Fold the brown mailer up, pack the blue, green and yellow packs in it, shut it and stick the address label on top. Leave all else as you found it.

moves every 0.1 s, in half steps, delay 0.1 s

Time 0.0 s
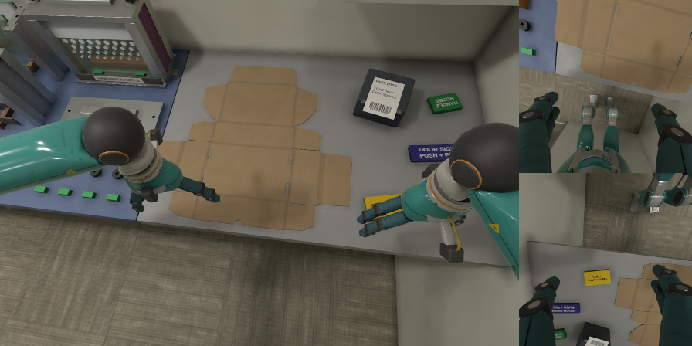C564 R550632285500600501400500498126t500425646i512574647m488574647e577602221 L446639302500600499600500502126t500575645i512426647m488426647e374591283

hold
B503502497
B512508490
B524516480
B534523471
B541527465
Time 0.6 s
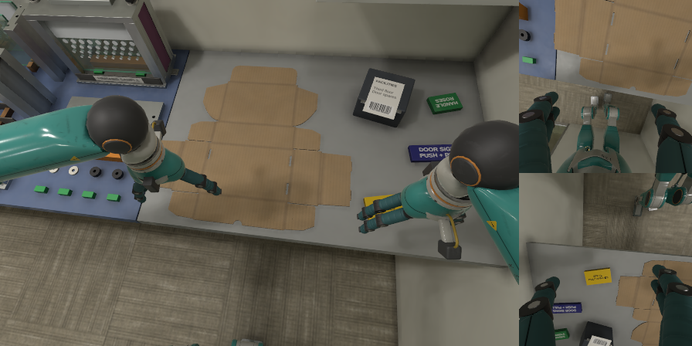C564 R548632289500600501400500505126t500425646i512574647m488574647e572601222 L446639313500600500600500495126t500575645i512426647m488426647e373591296

B544528463
B544528463
B540526466
B533522471
B523515480
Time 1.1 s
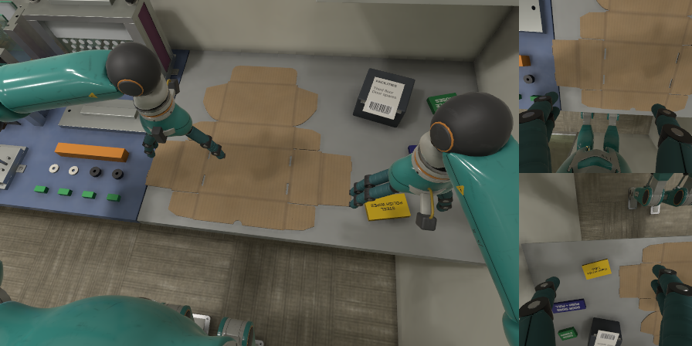C564 R547632296501600501401500517126t500425646i512574647m488574647e562602227 L448639332500600499599500483126t500575645i512426647m488426647e374591327

B511507490
hold
hold
hold
hold
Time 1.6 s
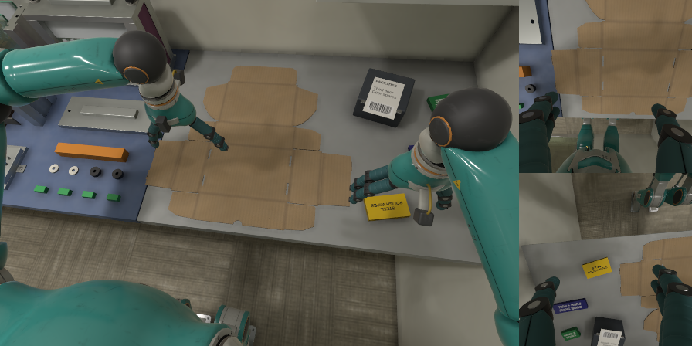C564 R547632296500600501402500518126t500425646i512574647m488574647e561602228 L449639334500600500598500482126t500575645i512426647m488426647e375591330

hold
hold
hold
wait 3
R503500499500498500500
R503500497502498501500
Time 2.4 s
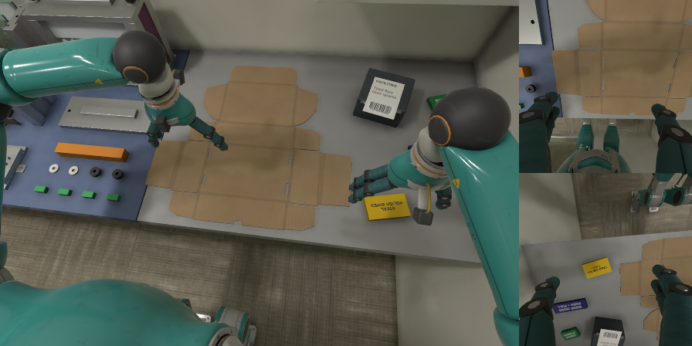C564 R547632296500600501402500518126t500425646i512574647m488574647e561602228 L449639334500600499598500482126t500575645i512426647m488426647e375591330

R503498497502498501500
R503498497502496501500
R503500497503496499500
R505500498503496499500e502508494
R505500498504496501500e504512495
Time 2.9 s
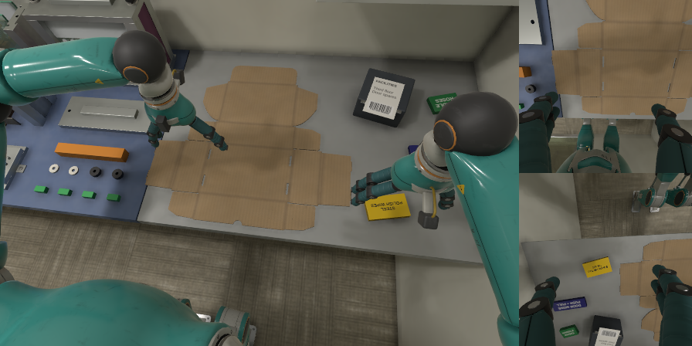C564 R548632296501600503401500515126t500425646i512574647m488574647e561602226 L449639334500600499598500482126t500575645i512426647m488426647e375591330

R505500498504494501500e503510492
R506500496504494501500e501504492
R506502496504494501500e502508494
R505502498504494501500e503512491
R506504496504492501500e503512492
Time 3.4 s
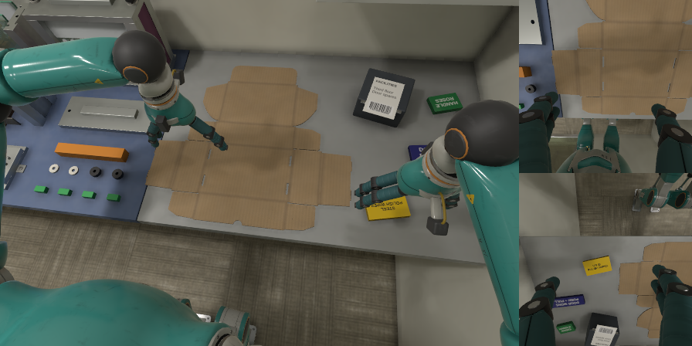C564 R550632295499600507400498509126t500425646i512574647m488574647e561605224 L449639334500600499598500482126t500575645i512426647m488426647e375591330

R508506496504492501500
R507506498506490502500e505518493
R504506499505490504500
R502508501507490505500e505520493
R502512501505488504500e506524496
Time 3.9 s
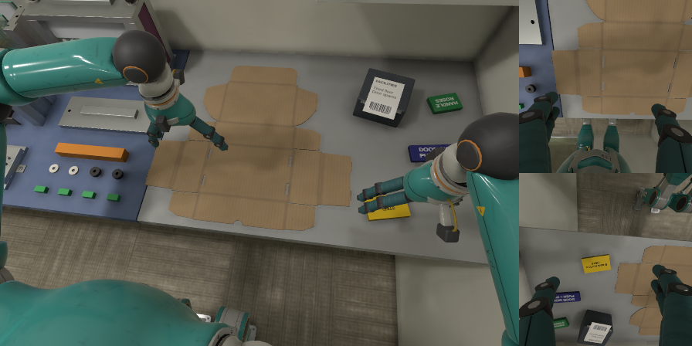C564 R551634295495599512400495498126t500425646i512574647m488574647e563609222 L449639334500600499598500482126t500575645i512426647m488426647e375591330

R501510504507488505500e505524498
R500512506507486505500e504522499
R497514508506484506500e506528502
R494514511506484506500e505528508
R493516514506484506500e505530508
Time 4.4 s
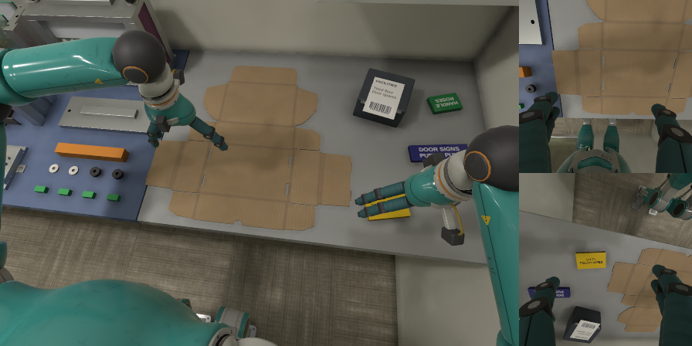C564 R550637297488598516402491485126t500425646i512574647m488574647e564616222 L449639334500600500598500482126t500575645i512426647m488426647e375591330

R490516516509482505500e505530510
R487516519509480505500e505530517
R484516522508480507500e504530523
R479514524509478505500e504528525
R475514527509476505500e503526527
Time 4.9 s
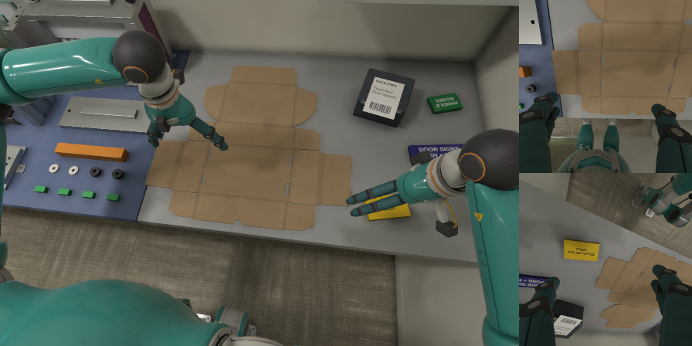C564 R545642303479596520408487463126t500425646i512574647m488574647e565624227 L449639334500600500598500482126t500575645i512426647m488426647e375591330

R473512528509476505500e504526531
R470508530509476505500e500526534 Le500500500
R465508532509474503500e500524536
R462506535509472503500e499522538
R460502534509472503500e497518544
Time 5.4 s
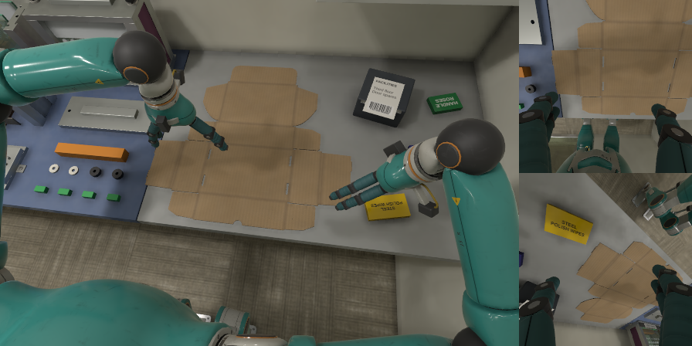C564 R537644311471593521419488443126t500425646i512574647m488574647e565631237 L449639334500600499598500482126t500575645i512426647m488426647e375592330

R458500534510472502500e496514547
R456498533509472499500e495508543
R454496532507472498500e493502549
R456492529507474498500e492500546
R459492526506476496500
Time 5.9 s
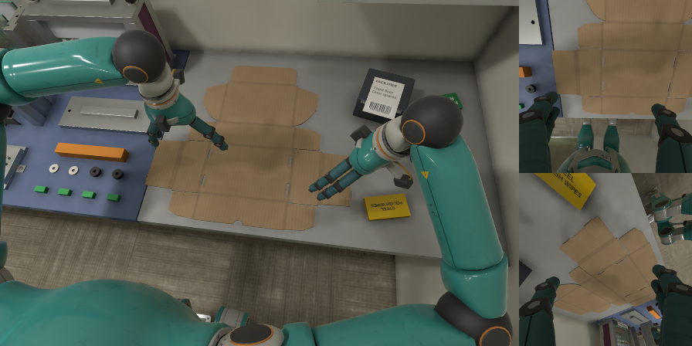C564 R523643320466592519439494421126t500425646i512574647m488574647e563632250 L449639334500600499598500482126t500575645i512426647m488426647e375591330

R460490522505476493500
R463490521503478491500
R466488518504480489500e488480540
R469488514502482488500e491476531
R472486513502482488500e488472534
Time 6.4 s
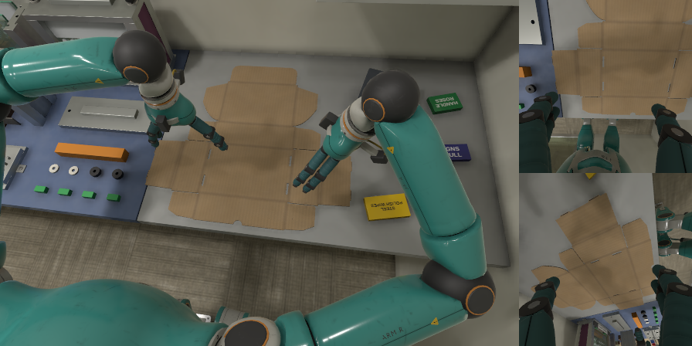C564 R514640325473595515456501410126t500425646i512574647m488574647e560628261 L449639334500600499598500482126t500575645i512426647m488426647e375591330

R477486511502484488500e489478530
R478484509503484486500e487472529
R480486508501486485500e488476528
R482482508503488486500e487470525
R483486507500488487500e489472519 Le500500500
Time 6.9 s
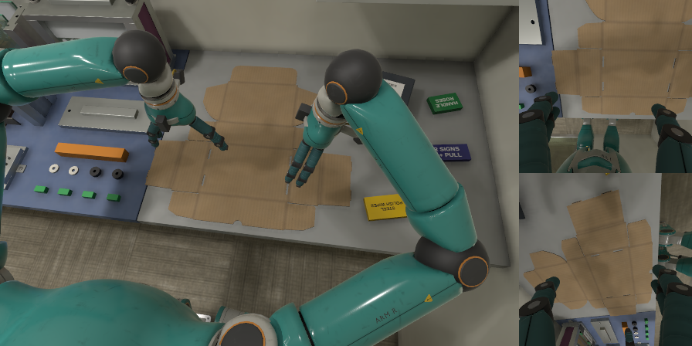C564 R508635327484598514469508405126t500425646i512574647m488574647e557621269 L449639334500600500598500482126t500575645i512426647m488426647e375591330

R485484505500488487500e489470517 Le498500499
R488484504502490488500e491478514
R489484502502492488500e489476513 Le500498500
R489486502502492488500e490474511
R490486503502492490500e490476509
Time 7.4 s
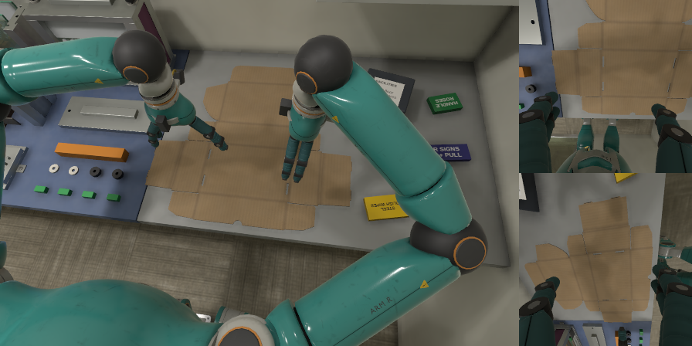C564 R506632328493599514478512403126t500425646i512574647m488574647e554613274 L449639334500600499598500482126t500575645i512426647m488426647e375591330

R495486502502494490500e490480511
R496488501501496492500e493486508
R496492501500496494500e494484504
R496492501502496494500e495484502
R497492501502498494500e495486502
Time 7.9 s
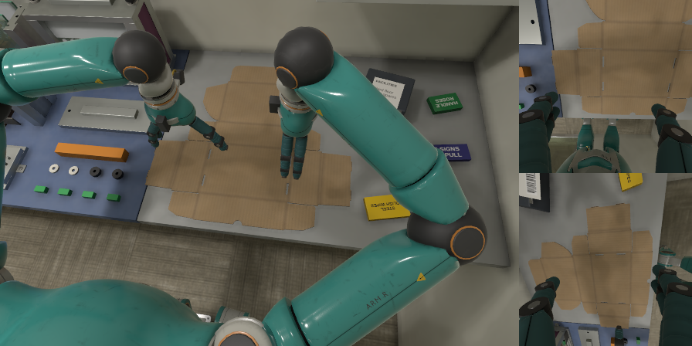C564 R504629329500599515484515402126t500425646i512574647m488574647e552608275 L449639334500600500598500482126t500575645i512426647m488426647e375591330

R497494501499498496500
hold
R500498500501498498500
hold
hold
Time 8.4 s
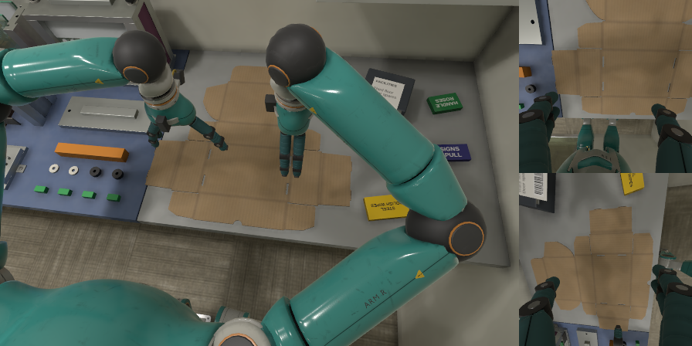C564 R504628329502599515486516402126t500425646i512574647m488574647e551607276 L449639334500600499598500482126t500575645i512426647m488426647e375591330

hold
R500496500 L500496500
R499484497e499492504 L500484500e503502503
R499468497e496482505 L501468498e504496506
R500454500502500501500e495466502 L501454498502500501500e506482502
R500446500e494456500 L500446500e505472498
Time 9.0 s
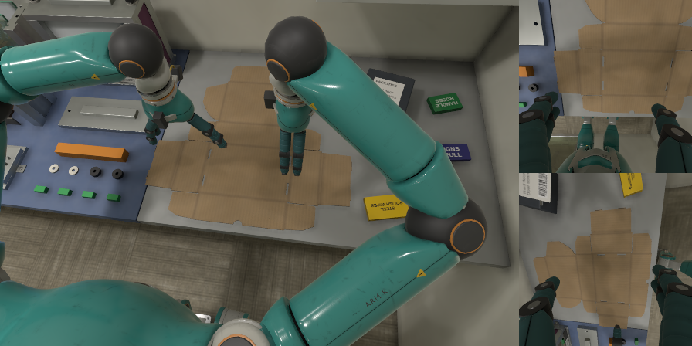C564 R504621328502599516486516402126t500425646i512574647m488574647e550603277 L449632334500600500598500482126t500575645i512426647m488426647e376589331

R500446500e494454500 L500446500e504468495
R500448500e494454498 L500450500e502466494
R500454500e495454496 L500454500501500498500e502464494
R500458500e496456494 L500456500e500464494
R500464500e496460494 L500464500500500500500e505466493
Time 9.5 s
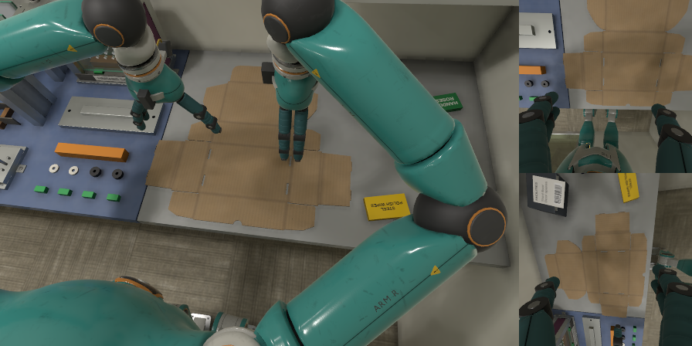C564 R504608328502599516486516402126t500425646i512574647m488574647e548590276 L449619334501600501598500482126t500575645i512426647m488426647e377579329

R499478502e499466491 L500478500e502474494
R501496503 L501496503497500501500e503492499
R501504503498500499500 Le504506501
hold
hold
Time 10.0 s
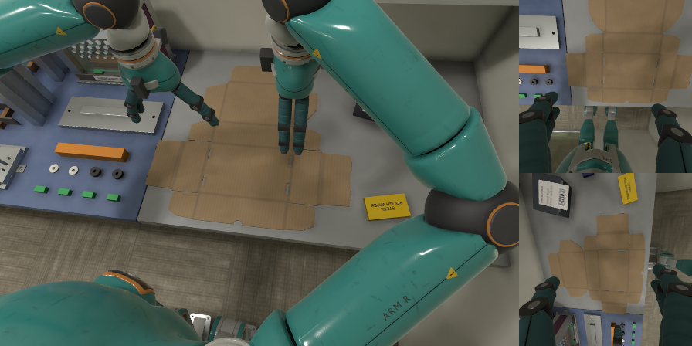C564 R504605329503599515486515402126t500425646i512574647m488574647e548586275 L449616334500600499598500482126t500575645i512426647m488426647e377577329

hold
R502512505t500503500i500497500m500497500e501498496 L497512508500488500500t500497500i500503500m500503500e493496502
R507532515497500501500t500512500i500489500m500489500e505496493 L496530522498472499500t500488500i500512500m500512500e487492500
R511556527493502502500i500488500m500488500e505494491 L492554540497450501500t500488500i500512500m500512500e488508504
R516574538490502503500t500510499i500489499m500489499e503494497 L489572554497432503500t500490500i500511500m500511500e490530509
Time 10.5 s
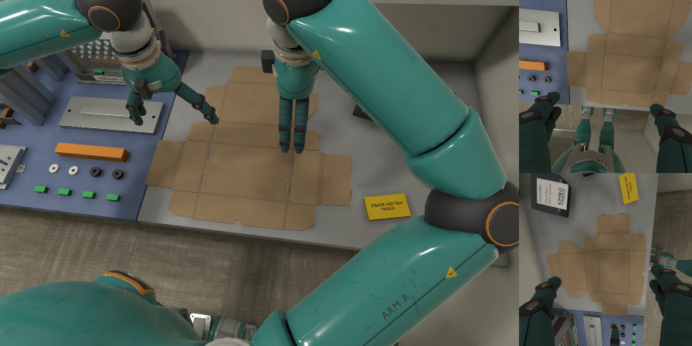C564 R505611332502599512485513402112t500435646i512564647m488564647e549585274 L448622339500600498600500503112t500565646i512436647m488436647e376577329

R519586543490500503500t500507499i500490499m500490499e497514509 L486586561495420502500t500493500i500511500m500511500e490540511
R520588545491500501500t500506500i500489500m500489500e492532523 L488588564497418503500t500494500i500511500m500511500
R520592545489500500500t500506500i500495500m500495500e488538528 L487590565496416505500t500495500i500504500m500504500
R520594545489500502500t500506500i500496500m500496500 L487590565496414505500t500494500i500504500m500504500
R520592545490500503500t500499500i500497500m500497500 L485588565498416506500t500501500i500502500m500502500
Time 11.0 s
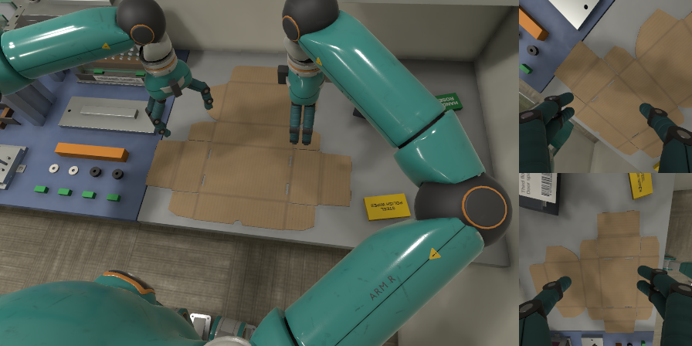C564 R510636344500600501485501401090t500445645i512552647m488552647e546593280 L444647356499600493568506573091t500556646i512448647m488448647e376589332

R520594545491500501500t500507501i500489500m500489500 L486590563498418506500t500493501i500510500m500510500
R520592545491500501500t500503500i500499500m500499500 L489584554498430506500t500497500i500501500m500501500
R519590543491500501500t500507500i500496500m500496500 L492574540501448504500t500496500i500502500m500502500
R515580535494500500500t500500499i500504500m500504500 L496560524501468503500t500499499i500497500m500497500
R509572527496500501500 L498548512501486503500
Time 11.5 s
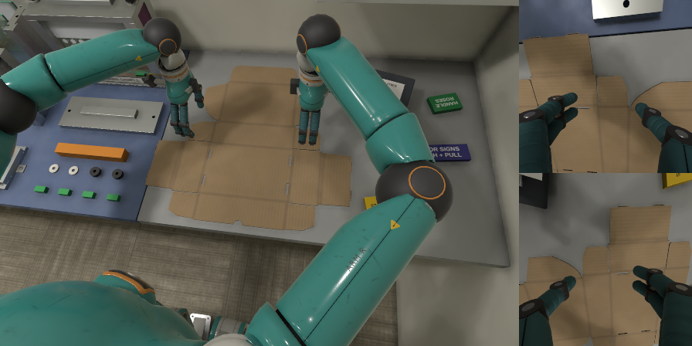C564 R515659355498600492485492401079t500450646i512546647m488546647e538605289 L441667368498599490518510598082t500551646i512452647m488452647e381601332

R505558515498500499500 L501534504
R502546505 L500522500500500500500
R502530501500500500500 L501510498
R500518500
R500510500
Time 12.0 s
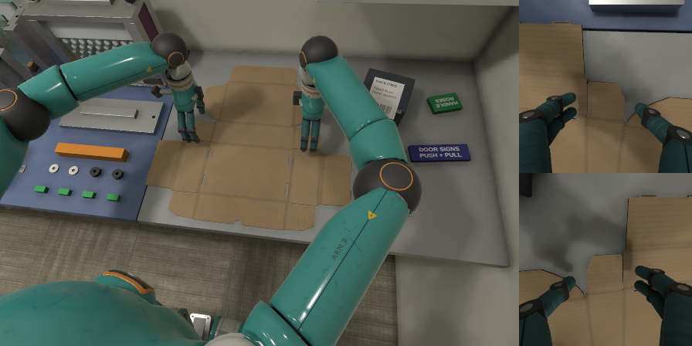C564 R516672358498599490485490402084t500449645i512549647m488549647e535610291 L441674369498599490515511598083t500551646i512451647m488451647e382604331

R500504500
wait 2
L500500500
R500502500 L500502500
R499504497 L501504498
R499508497 L499506497
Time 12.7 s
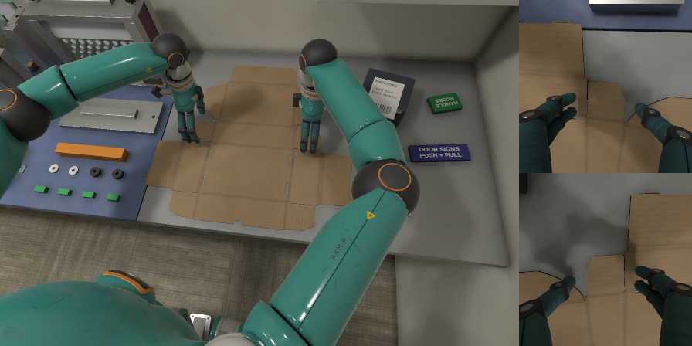C564 R516674358498599490485490402084t500449645i512549647m488549647e535611291 L441675369498599490515510598083t500551646i512451647m488451647e382605331

R499508497 L499508497
R497506497 L499508497
R499506497 L501508496
R499508497 L501506498
R498508495 L499506496
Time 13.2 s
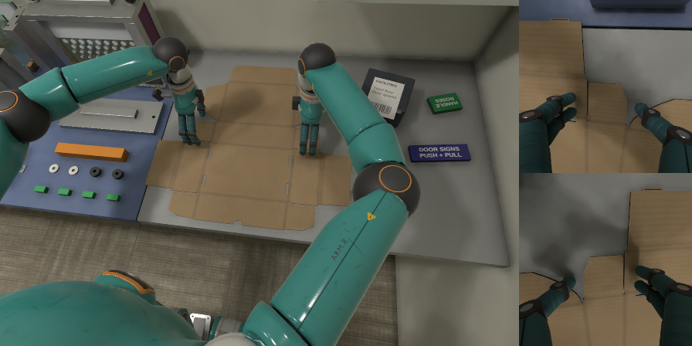C564 R516675357498599490485490402084t500449645i512549647m488549647e536612291 L441676368498599490515510598083t500551646i512451647m488451647e382606331

R497508490 L498504493
R497506486t500501501 L498504489
R496504482t500503501 L498502482
R497504478497498501500t500504501 L497502473500498500500
R495504473497494501500t500505501 L495504462500494500500
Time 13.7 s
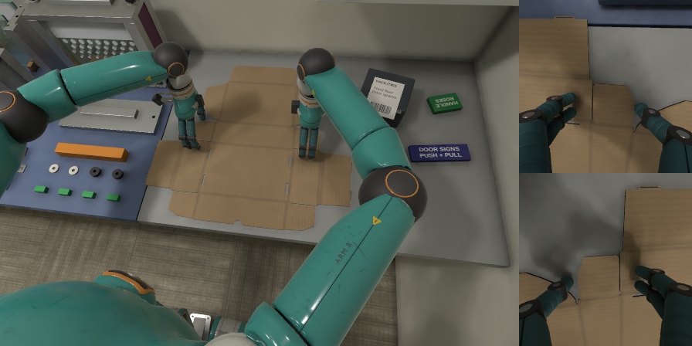C564 R515675354498600491486491401086t500446645i512549647m488549647e539612288 L441677364498599490514510598084t500551646i512451647m488451647e378605332

R494504468497492501500 L494506451500492500500
R495504466496492501500t500505501 L494504447498492499500
R495504466496492501500 L492502446498492499500
R495504466497490501500t500504500 L493502444498490499500
R495502466497490501500t500504500 L493502444497490501500
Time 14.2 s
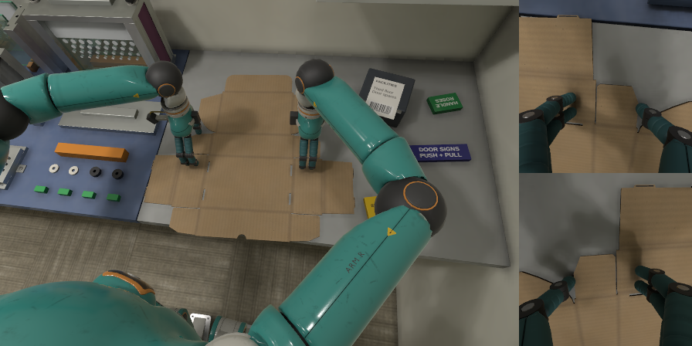C564 R514675347499600491492491401084t500449646i512549647m488549647e544611282 L439678351500600491508509599084t500552645i512451647m488451647e369604333

R495502466496490501500 L493500444497490501500
R495502466498492499500 L494500445498492499500t500498500
R494502468498492499500 L494502445498492499500
R494502468497490501500 L494500447497490501500
R494502470497490501500t500501500 L493500449497490501500
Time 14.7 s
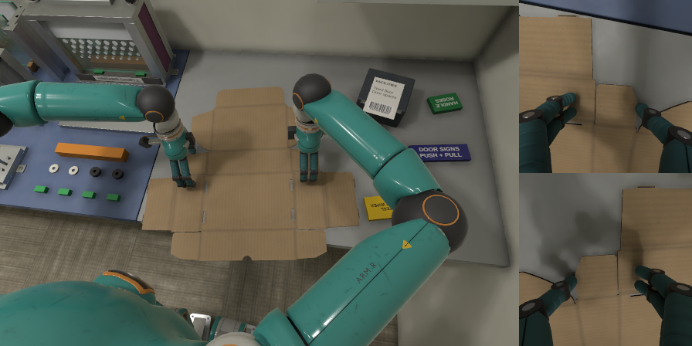C564 R512675338500600491501491400082t500451646i512549647m488549647e548610277 L438677336501600491499509600083t500551645i512451647m488451647e364603333

R496502475498492499500 L496500458498494499500
R496502482t500500499 L498500470500496500500
R498502489497498501500 L498500482
hold
hold
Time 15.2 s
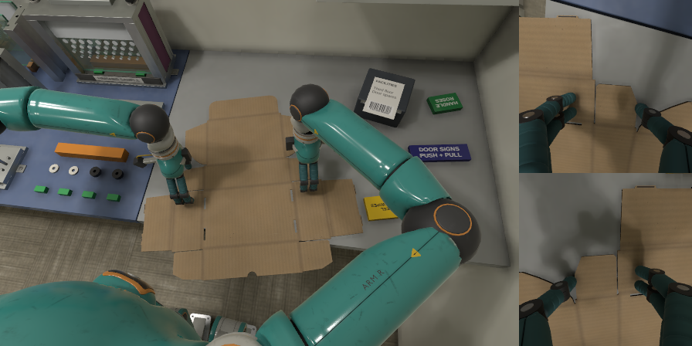C564 R512676333500600490506490401082t500450645i512549647m488549647e550609275 L437677327501600491494509599083t500551645i512451647m488451647e363603333

Rt500500501
hold
R500496500t500509501i500492500m500492500 L502496501t500495500i500504499m500504499
R501488503500500500500t500503500i500498500m500498500 L501488503
R500472506t500506500i500496500m500496500 L501472504i500505500m500505500
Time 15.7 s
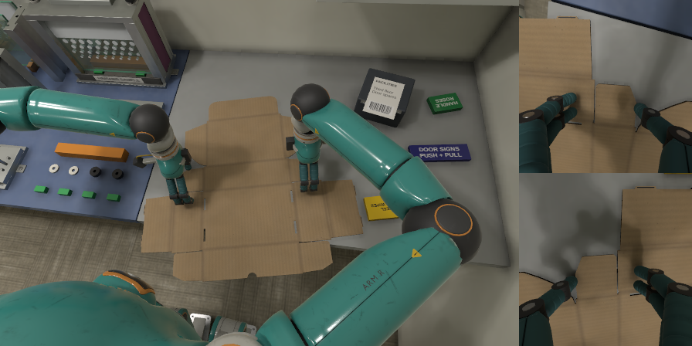C564 R512674333500599490506490401074t500455646i512545647m488545647e550609275 L437676327501600490494510599077t500547645i512453646m488453646e363602333

R500454506t500505500i500496500m500496500 L498454506t500498500i500506500m500506500
R500438506t500506500i500495500m500495500 L498440506
R500428506t500502500i500495500m500495500 L501432504t500498500i500505500m500505500
R499434502t500502500i500498500m500498500 L501436503t500497500i500505500m500505500
R500450500t500512498i500490499m500490499 L500450500t500495500i500505500m500505500
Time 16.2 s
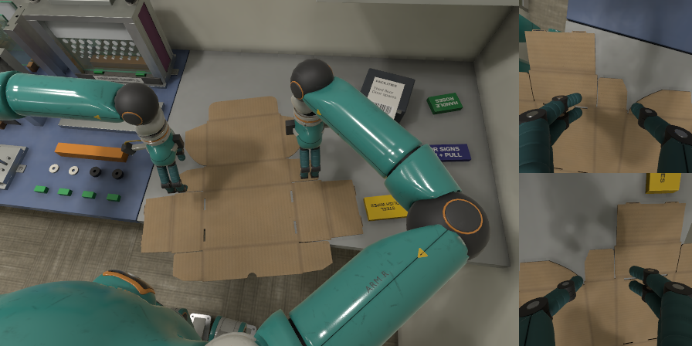C564 R512658334500600490506490401064t500459646i512541647m488541647e550602276 L437660328501600490494510599067t500544645i512460646m488460646e362594332

R500470500t500502500i500497500m500497500 L500470500t500495500i500505500m500505500
Rt500507499i500493499m500493499 L500490500t500495500i500505500m500505500
Rt500495500i500502500m500502500 Lt500495500i500505500m500505500
Rt500496500 Lt500495500i500505500m500505500
Lt500495500i500505500m500505500
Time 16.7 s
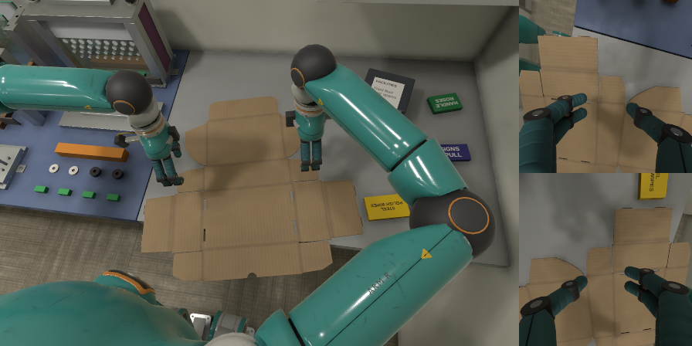C564 R512654334500599490506490401056t500463645i512536646m488536646e550601276 L437656328501600490494510599052t500537645i512467646m488467646e362592332

Lt500495500i500505500m500505500
Lt500495500i500505500m500505500 B497502497
Lt500495500i500505500m500505500 B492507491
R498498499 Lt500495500i500505500m500505500 B487512484
Lt500495500i500505500m500505500 B481518478
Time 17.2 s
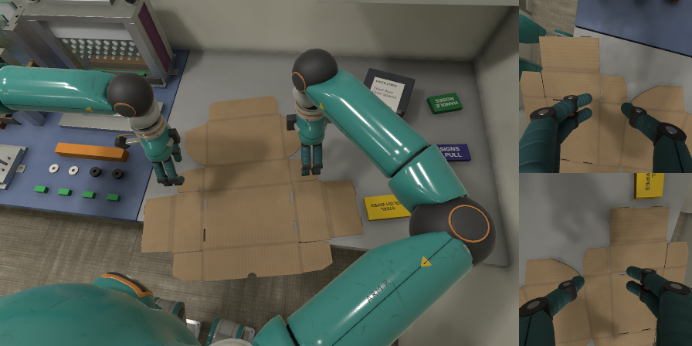C564 R512655329500599490503490401059t500461645i512537646m488537646e548601270 L436657326500600490497510599038t500529645i512475646m488475646e361592331

Lt500495500i500505500m500505500 B476523472
Lt500495500i500505500m500505500 B472527466
Lt500495500i500505500m500505500 B469531462
Lt500495500i500505500m500505500 B467534458
Lt500495500i500505500m500505500 B465536455
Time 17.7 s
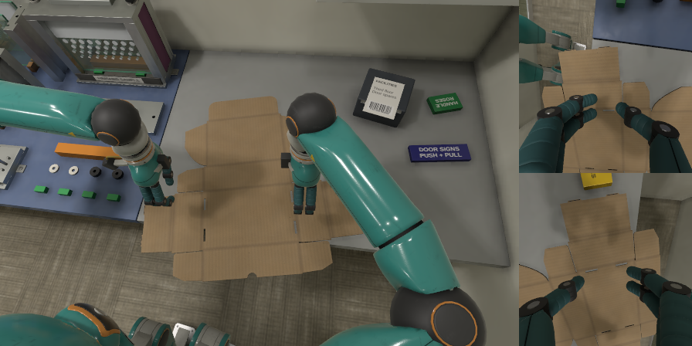C564 R506654301498599490488490401059t500461645i512537646m488537646e535601241 L431657309499600490512510599021t500521645i512483646m488483646e358592326

Lt500495500i500505500m500505500 B463537454
Lt500495500i500505500m500505500 B463537454
Lt500495500i500505500m500505500 B463537454
Lt500495500i500505500m500505500 B464535456
Lt500495500i500505500m500505500 B467533459
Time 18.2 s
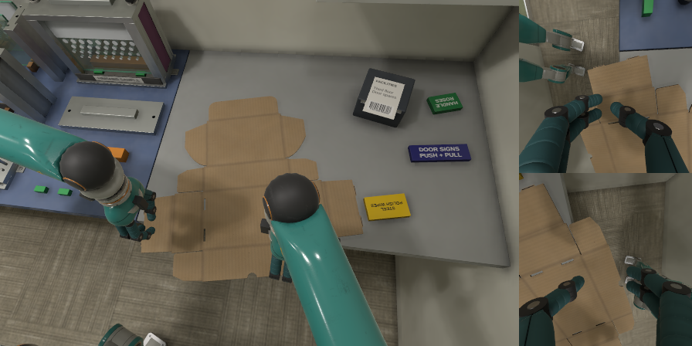C564 R495654273497600491473490404059t500461645i512537646m488537646e512601205 L422656292497600491527510596008t500514645i512489647m488489647e353592320

L502500501t500495500i500505500m500505500 B470530462
Lt500495500i500505500m500505500 B473526467
Lt500495500i500504500m500504500 B477522472
Lt500497500i500501500m500501500 B482518478
Lt500494498i500505498m500505498 B487513484
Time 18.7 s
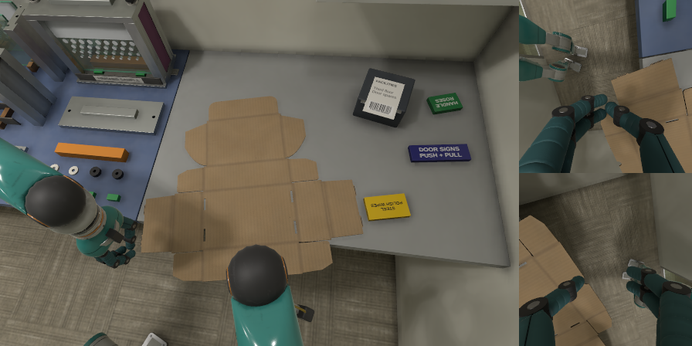C564 R484654252496600491461490408059t500461645i512537646m488537646e493601184 L414656280496600491539510592000t500507645i512495647m488495647e349592317

Lt500486493i500512495m500512495 B493507491
Lt500479487i500518491m500518491
Lt500482489i500516492m500516492
Lt500489494i500509495m500509495
Lt500496498i500503498m500503498
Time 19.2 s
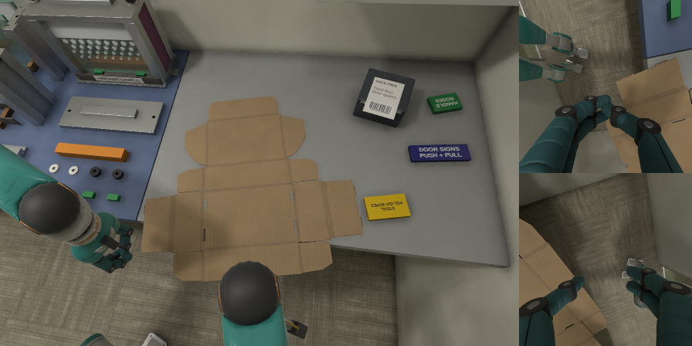C564 R483654251496599491460490409059t500461645i512537646m488537646e491601182 L414657280496600491540510591000t500503643i512499645m488499645e349592317

Lt500502500i500499500m500499500
Li500499500m500499500
hold
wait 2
R500512500e501522503 L500512500e501524504
R500532500497500501500e505552504 L500530500497500501500e503560510
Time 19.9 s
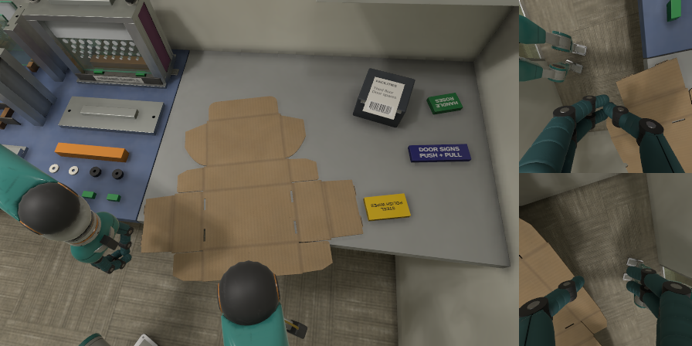C564 R483655251496600491460490409059t500461645i512537646m488537646e491602182 L414657280496600491540510591000t500505644i512497646m488497646e349594317

R499546497e507572505 L501544498t500499500e506584513
R500540500500500500500e508570503 L500542500e507582511
R500530500e506560502 L500532500503500499500e505570508
R500514500503500499500e502542501 L500516500i500501500m500501500e505552504
R501500503e500518500 L500500500e502526501
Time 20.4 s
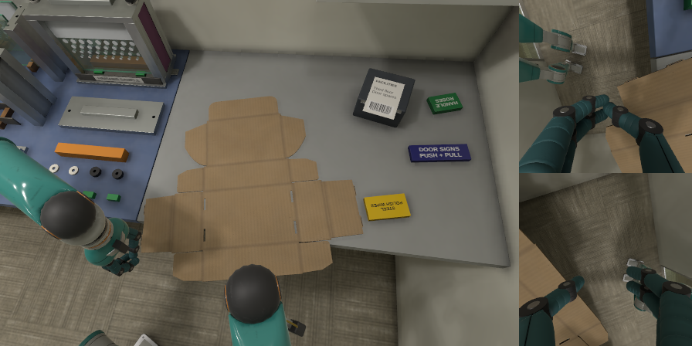C564 R483665251495599490460489409059t500461645i512537646m488537646e492619182 L414667280496599490540510591000t500505644i512497646m488497646e350614320

Re499504502 L500498500
R500502500
hold
hold
R495502515500496500500e499490515 L502498513498508493500
